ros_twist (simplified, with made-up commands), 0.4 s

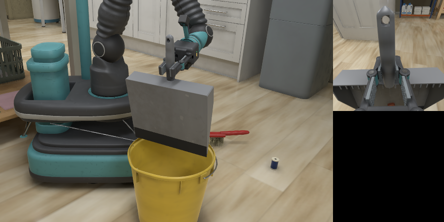R 264 -407 549, -48 -85 -23, -87 49 -1, 20. Camera 205 -1216 798, 7 91 -42, 100 -6 4

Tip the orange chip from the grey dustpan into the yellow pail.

twist: {linear: {x: 0.059, y: 0.101, z: 0.000}, angular: {x: -0.37, y: 0.22, z: 0.00}}
gripper: {position: 0.001}
